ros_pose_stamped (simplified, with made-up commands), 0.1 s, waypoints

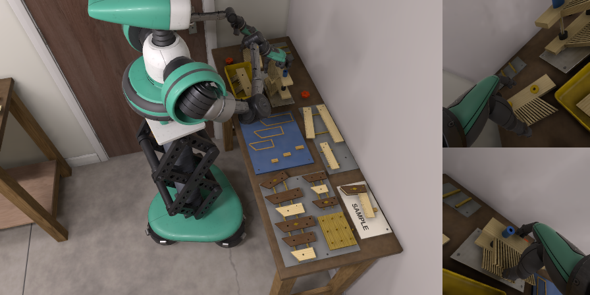R 516 73 968, 6 -2 -100, 96 -26 7, 83, tips 15 -2 124, 24 95 126, 6 95 125, -10 43 56, -22 42 51. L 537 326 895, 0 -1 -100, -92 40 -1, 96, tips 15 12 123, 24 -106 124, 6 -106 125, -10 -41 66, -22 -39 59. Base. Camera -215 -915 2033, 23 54 -81, 89 -45 -4
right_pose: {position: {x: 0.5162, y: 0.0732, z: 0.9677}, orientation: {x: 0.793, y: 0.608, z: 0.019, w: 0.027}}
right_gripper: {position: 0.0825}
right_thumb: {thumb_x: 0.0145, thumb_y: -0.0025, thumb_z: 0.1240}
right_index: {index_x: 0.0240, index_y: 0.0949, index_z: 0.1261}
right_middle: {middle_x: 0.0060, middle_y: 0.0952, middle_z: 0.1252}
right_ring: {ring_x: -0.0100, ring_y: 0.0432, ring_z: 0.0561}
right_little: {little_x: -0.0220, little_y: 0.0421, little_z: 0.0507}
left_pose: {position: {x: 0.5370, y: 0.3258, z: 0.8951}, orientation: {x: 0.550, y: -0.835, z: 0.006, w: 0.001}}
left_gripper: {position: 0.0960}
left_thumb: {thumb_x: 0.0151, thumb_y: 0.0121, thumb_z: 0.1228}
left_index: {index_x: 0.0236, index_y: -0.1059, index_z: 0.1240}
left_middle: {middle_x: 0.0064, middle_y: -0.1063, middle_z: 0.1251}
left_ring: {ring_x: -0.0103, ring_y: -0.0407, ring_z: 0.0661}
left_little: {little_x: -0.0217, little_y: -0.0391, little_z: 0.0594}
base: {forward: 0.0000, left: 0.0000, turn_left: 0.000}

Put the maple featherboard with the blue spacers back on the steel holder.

right_pose: {position: {x: 0.5154, y: 0.0735, z: 0.9631}, orientation: {x: 0.793, y: 0.608, z: 0.019, w: 0.027}}
right_gripper: {position: 0.0683}
right_thumb: {thumb_x: 0.0161, thumb_y: 0.0287, thumb_z: 0.1231}
right_index: {index_x: 0.0223, index_y: 0.0785, index_z: 0.1272}
right_middle: {middle_x: 0.0052, middle_y: 0.0809, middle_z: 0.1242}
right_ring: {ring_x: -0.0101, ring_y: 0.0430, ring_z: 0.0560}
right_little: {little_x: -0.0214, little_y: 0.0417, little_z: 0.0509}
left_pose: {position: {x: 0.5369, y: 0.3258, z: 0.8952}, orientation: {x: 0.550, y: -0.835, z: 0.006, w: 0.001}}
left_thumb: {thumb_x: 0.0151, thumb_y: 0.0122, thumb_z: 0.1228}
left_index: {index_x: 0.0237, index_y: -0.1054, index_z: 0.1239}
left_middle: {middle_x: 0.0063, middle_y: -0.1058, middle_z: 0.1248}
left_ring: {ring_x: -0.0104, ring_y: -0.0407, ring_z: 0.0648}
left_little: {little_x: -0.0214, little_y: -0.0391, little_z: 0.0590}
base: {forward: -0.0002, left: 0.0001, turn_left: 0.000}
